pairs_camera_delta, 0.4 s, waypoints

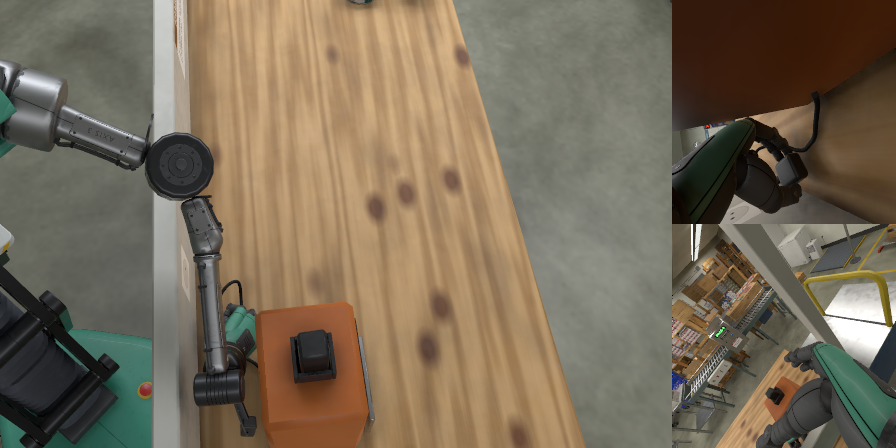R -334 156 519, 62 -45 65, 65 76 -9, 96, tips 15 -12 123, 21 106 124, 4 106 125, -13 107 122, -28 104 102. L -202 191 1189, -58 -8 81, -74 48 -48, 36, tips 15 -18 125, 23 -68 125, 7 -70 125, -10 -40 66, -22 -39 60. Camera 1175, 3 -48 -88

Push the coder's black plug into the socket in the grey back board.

R: position x=+0 y=+0 z=+0 | L: position x=+0 y=+0 z=+0 grip=-20 thumb thumb_x=+4 thumb_y=-40 thumb_z=-13 index index_x=-2 index_y=+18 index_z=-6 middle middle_x=-1 middle_y=+20 middle_z=-7 ring ring_x=+0 ring_y=+0 ring_z=-4 little little_x=+1 little_y=+0 little_z=-3
